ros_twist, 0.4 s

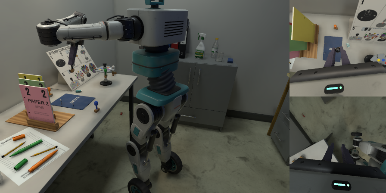R 340 -245 887, 0 0 -100, -99 13 0, 32. L 427 333 997, 23 21 -95, 66 -75 0, 21. Base. Camera -627 837 1313, 60 -67 -44, -74 -68 2

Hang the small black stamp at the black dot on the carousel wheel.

right_twist: {linear: {x: 0.000, y: -0.001, z: 0.000}, angular: {x: 0.00, y: 0.00, z: 0.00}}
right_gripper: {position: 0.032}
left_twist: {linear: {x: 0.066, y: -0.256, z: -0.122}, angular: {x: 0.01, y: 0.01, z: 1.12}}
left_gripper: {position: 0.013}
cmd_vel: {linear: {x: 0.000, y: 0.000}, angular: {z: 0.000}}
